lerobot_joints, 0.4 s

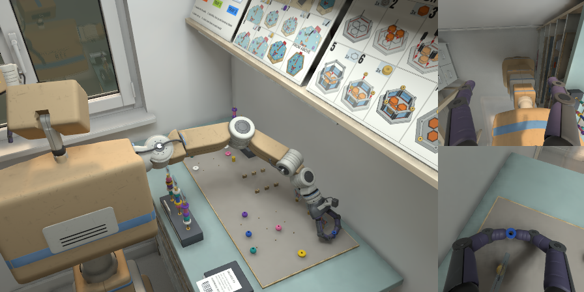R joints 131 88 80 64 23 13 -6, -308 -775 17, -60 -22 -77, -35 94 0, 10, tips 0 -14 129, 0 13 129. L joints 157 -8 -144 77 -35 76 -88, 397 98 320, 0 0 -100, 0 -100 0, 126, tips 0 75 146, 0 -74 147. Torso joints 474. Base. Camera -953 -87 1001, 77 -32 -56, -42 -91 -5
{"right_j1.pos": 130.7, "right_j2.pos": 87.8, "right_j3.pos": 80.4, "right_j4.pos": 64.3, "right_j5.pos": 22.5, "right_j6.pos": 13.1, "right_j7.pos": -5.6, "right_grip.pos": 8, "right_thumb_x.pos": 0.0, "right_thumb_y.pos": -14.0, "right_thumb_z.pos": 129.0, "right_index_x.pos": 0.0, "right_index_y.pos": 12.7, "right_index_z.pos": 129.3, "left_j1.pos": 156.6, "left_j2.pos": -8.2, "left_j3.pos": -143.9, "left_j4.pos": 77.0, "left_j5.pos": -35.1, "left_j6.pos": 75.6, "left_j7.pos": -88.2, "left_grip.pos": 100, "left_thumb_x.pos": 0.0, "left_thumb_y.pos": 74.6, "left_thumb_z.pos": 146.0, "left_index_x.pos": 0.0, "left_index_y.pos": -74.1, "left_index_z.pos": 146.5, "t1.pos": 474.0, "forward.pos": 0.0, "left.pos": 0.0, "turn_left.pos": 0.0}

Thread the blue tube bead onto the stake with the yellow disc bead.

{"right_j1.pos": 124.7, "right_j2.pos": 83.0, "right_j3.pos": 70.7, "right_j4.pos": 70.4, "right_j5.pos": 37.9, "right_j6.pos": 7.0, "right_j7.pos": -4.3, "right_grip.pos": 0, "right_thumb_x.pos": 0.0, "right_thumb_y.pos": -9.0, "right_thumb_z.pos": 126.6, "right_index_x.pos": 0.0, "right_index_y.pos": 4.7, "right_index_z.pos": 125.4, "left_j1.pos": 156.6, "left_j2.pos": -8.2, "left_j3.pos": -143.9, "left_j4.pos": 77.0, "left_j5.pos": -35.1, "left_j6.pos": 75.5, "left_j7.pos": -88.2, "left_grip.pos": 100, "left_thumb_x.pos": 0.0, "left_thumb_y.pos": 74.6, "left_thumb_z.pos": 146.0, "left_index_x.pos": 0.0, "left_index_y.pos": -74.1, "left_index_z.pos": 146.5, "t1.pos": 474.1, "forward.pos": 0.0, "left.pos": 0.0, "turn_left.pos": 0.0}
